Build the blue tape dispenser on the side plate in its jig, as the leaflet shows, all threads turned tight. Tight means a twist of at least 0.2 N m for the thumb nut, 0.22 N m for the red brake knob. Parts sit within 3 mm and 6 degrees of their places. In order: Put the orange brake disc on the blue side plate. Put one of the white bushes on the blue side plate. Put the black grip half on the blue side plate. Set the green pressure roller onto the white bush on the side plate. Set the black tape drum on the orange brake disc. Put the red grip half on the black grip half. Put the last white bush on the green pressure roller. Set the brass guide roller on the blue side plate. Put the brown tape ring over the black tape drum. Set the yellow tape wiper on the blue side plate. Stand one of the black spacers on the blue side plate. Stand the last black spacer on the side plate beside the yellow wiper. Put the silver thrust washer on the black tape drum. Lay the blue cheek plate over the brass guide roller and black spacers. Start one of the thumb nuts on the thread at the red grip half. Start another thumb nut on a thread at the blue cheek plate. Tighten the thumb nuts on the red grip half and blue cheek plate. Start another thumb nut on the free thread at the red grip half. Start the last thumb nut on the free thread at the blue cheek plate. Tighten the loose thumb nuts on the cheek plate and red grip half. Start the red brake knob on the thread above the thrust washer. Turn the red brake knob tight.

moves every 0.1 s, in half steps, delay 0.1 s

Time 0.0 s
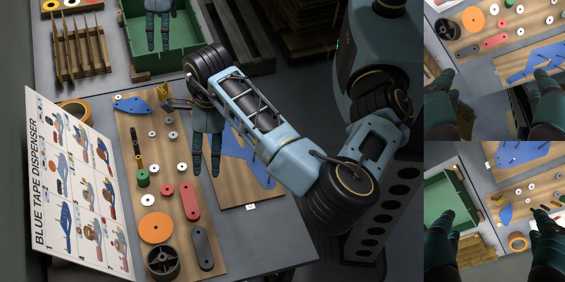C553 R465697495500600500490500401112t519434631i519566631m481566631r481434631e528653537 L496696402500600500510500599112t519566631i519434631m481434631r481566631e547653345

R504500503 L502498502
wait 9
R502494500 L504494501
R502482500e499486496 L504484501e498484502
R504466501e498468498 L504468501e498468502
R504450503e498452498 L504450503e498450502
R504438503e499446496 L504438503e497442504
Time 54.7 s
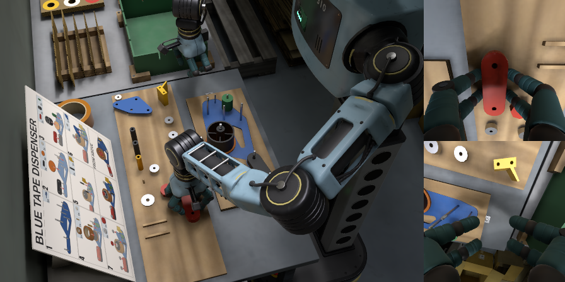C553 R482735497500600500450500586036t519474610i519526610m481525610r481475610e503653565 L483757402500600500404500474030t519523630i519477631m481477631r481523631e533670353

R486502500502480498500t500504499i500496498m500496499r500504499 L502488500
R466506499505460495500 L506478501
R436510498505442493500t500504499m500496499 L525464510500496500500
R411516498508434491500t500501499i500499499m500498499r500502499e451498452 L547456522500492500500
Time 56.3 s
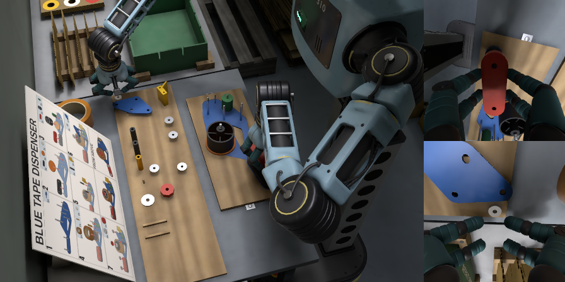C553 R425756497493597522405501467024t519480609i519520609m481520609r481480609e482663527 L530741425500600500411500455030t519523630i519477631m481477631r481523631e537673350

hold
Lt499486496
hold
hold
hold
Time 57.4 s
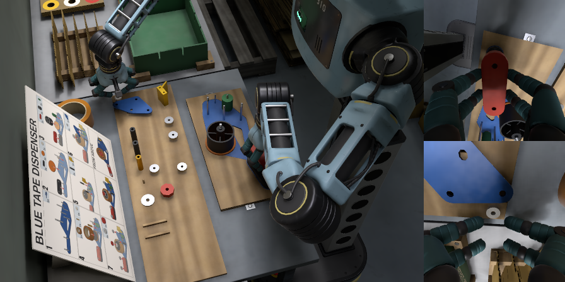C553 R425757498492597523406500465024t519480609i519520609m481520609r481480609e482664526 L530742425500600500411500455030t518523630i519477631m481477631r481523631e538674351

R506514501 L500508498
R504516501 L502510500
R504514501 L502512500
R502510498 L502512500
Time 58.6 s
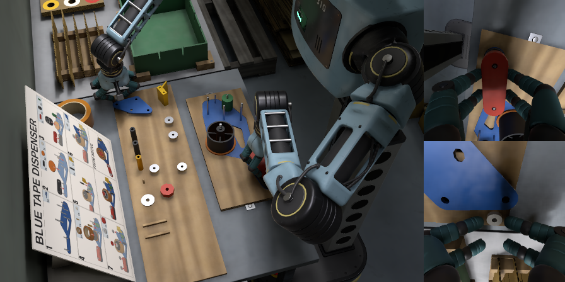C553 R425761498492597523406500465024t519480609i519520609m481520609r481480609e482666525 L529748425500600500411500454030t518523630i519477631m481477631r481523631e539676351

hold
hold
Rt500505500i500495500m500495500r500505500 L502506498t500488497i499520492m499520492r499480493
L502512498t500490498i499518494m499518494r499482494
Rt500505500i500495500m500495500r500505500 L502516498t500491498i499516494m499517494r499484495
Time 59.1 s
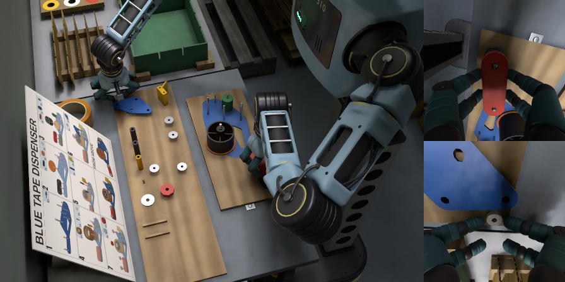C553 R425761498492597523406500465019t519482609i519518609m481518609r481482609e482666525 L530749425500600500411500454030t518524630i519477631m481477631r481523631e539677352

Rt500505500i500495500m500495500r500505500 L502512500t500491498i499515495m499515495r499485495
Ri500497500m500495500r500505500 L502508500t500492498i499514495m499514495r499486495
R504496499t500500499i500501500m500495500r500505500 Li499513496m499514496r499486496
Rt500499499m500495500r500505500 Li499513496m499513496r499486496
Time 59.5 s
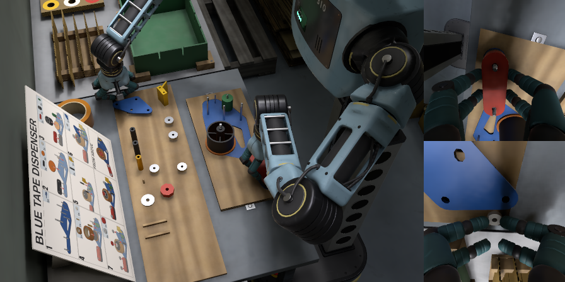C553 R425760498492597522406500465012t519486610i519514610m481512609r481488609e482666525 L530751425500600500411500454031t518524631i519477631m481477631r481524631e539678352

R502496500m500495500r500505500 Lt500493498i499513496m499513496r499487496
Rm500495500r500505500 Li499512496m499513496r499487496
Ri500499500m500499500r500501500
Rt500502499i500496498m500498498r500502498 Li499512496m499512496r499487496
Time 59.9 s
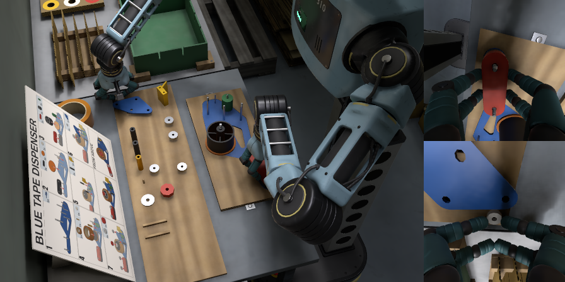C553 R425760498492597523406500465014t519485609i519516609m481507609r481493609e482666525 L529751425500600500411500454031t519524631i519477631m481477631r481524631e539678352

Rt500505500i500495500m500497500r500503500 Li499512496m499512496r499487496
Ri500495500r500503500 Li499512496m499512496r499487496
Rt500504500i500496500 Li499512496m499512496r499487496
Rt500501499i500498499m500498498r500502498
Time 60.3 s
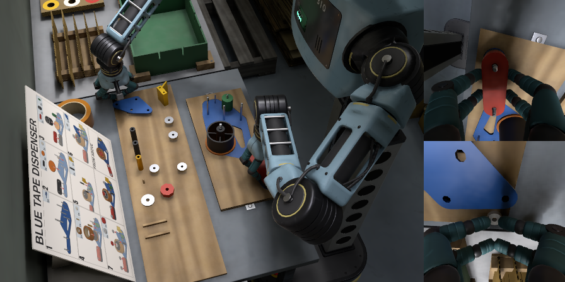C553 R425760498492597522406500465008t519488610i519512610m481506610r481493610e482666525 L529751425500600500411500454031t519524631i519477630m481477630r481524631e539678352

R502496500t500502497i500495496m500496495r500505495 Lt500495499i499509497m499509497r499490497
R502486500t500503496i500493495m500494494r500507494 Lt500498499i500503499m500503499r500497499
R506470501 Lt500501500i500499500m500499500r500501500
R520456499500504500500t500504497m500494496 Lt500503500i500497500m500497500r500503500
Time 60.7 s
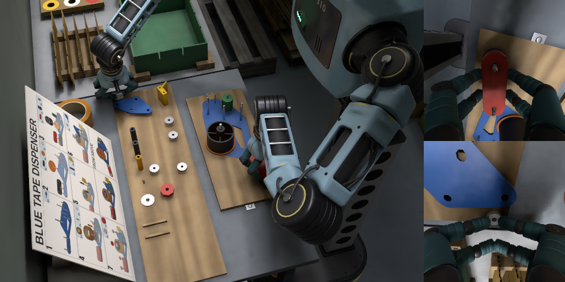C553 R425759498492597523406500465008t519488608i519512609m481506608r481494609e482665525 L529752425500600500411500454033t519525631i519476630m481476630r481524631e539678352

R539448496500510500500t500504498 L502494500t500504500i500496500m500496500r500504500
R566448490500514500500i500493495 L502476500
R589450488500516500500 L498456500500506500500i500497500
R607456487500516498500 L474452500500534500500t500501500m500498500r500502500e476464496
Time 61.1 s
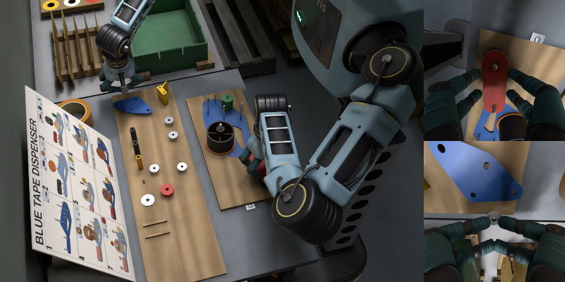C553 R433750497492597523405499470008t519488609i519512609m481506608r481494609e482660532 L529749425500600500411500454040t519529631i519472631m481472630r481528631e539677352

R618460486500518498500 L445462501500566500500e461454506
R624466485500518498500 L414476504500588500500e449450516
R626472486500516498500 L392484507500596500500i500499501m500499501e445452528
R626474484500516498500 L377488509502596500500
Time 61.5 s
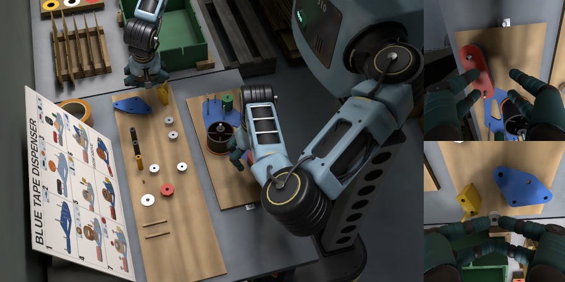C553 R453744494494597523402499480008t519488609i519512609m481506608r481494609e485655542 L519743426500600500400500491042t519529631i519471631m481471630r481529631e533670352

R626476484500516498500 L371490508502594502500t500501500
R628478484500518498500 L369494507502594502500
R628480484500518498500 L369496505502594502500
R630482484501518496500 L367496507502594502500
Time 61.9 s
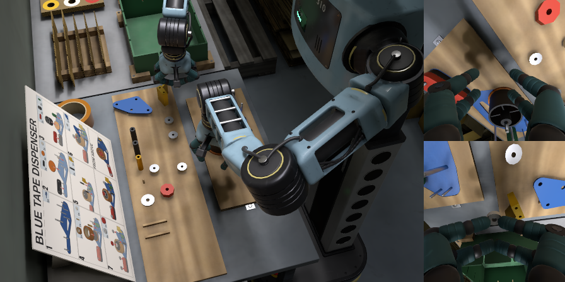C553 R474740491496597524401499489008t519488609i519512609m481506608r481494609e487654546 L496742427501600500411501546044t519530631i519470631m481470631r481529631e525664359

R628486484501516496500 L367496507502592502500
R624490483500516498500 L371498506499592504500
R616494484500518498500 L378500505499592504500
R599500488500518498500e492520474 L390500505501588504500
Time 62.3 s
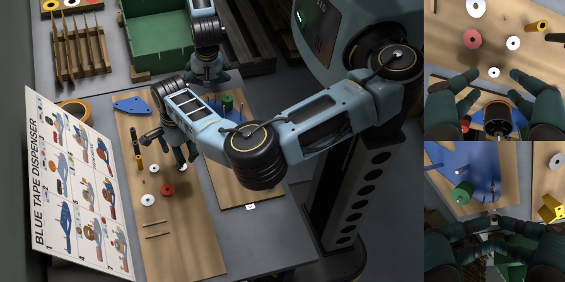C553 R496737488499597524400499499008t519488609i519512609m481506608r481494609e487656546 L473742429501600500450501586044t519530631i519470631m481470631r481529631e517662370

R577508490500516498500 L408500503502580502500
R548520493 L431500503501572504500
R523528496 L453500501499562504500
R508524499 L474500500499542504500
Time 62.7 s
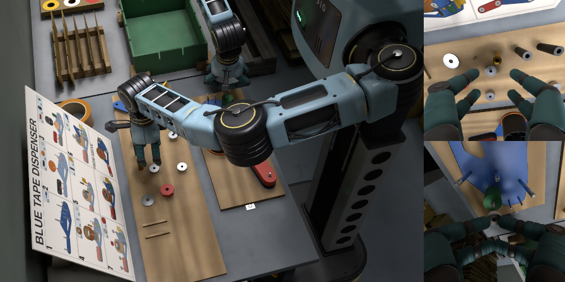C553 R508739487501597524400500507008t519488609i519512609m481506608r481494609e486660542 L457742430501600501495499600044t519530631i519470631m481470631r481529631e513662382

hold
hold
hold
hold
